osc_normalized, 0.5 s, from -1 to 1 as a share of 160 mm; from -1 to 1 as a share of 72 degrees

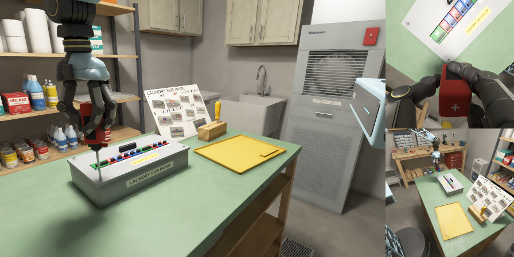R 758 282 257, -4 -3 -100, -88 -47 5, 35, tips 0 -26 174, 30 4 177, 0 32 177, -30 0 177. Camera 252 626 424, 47 -82 -31, -86 -50 1

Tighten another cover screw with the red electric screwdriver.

[-0.003, -0.004, 0.008, 0.000, 0.000, 0.000, 0.74, 0.000, 0.000, 0.000, 0.000, 0.000, 0.000, 0.000, 0.000, 0.000, 0.000, 0.000, 0.000]
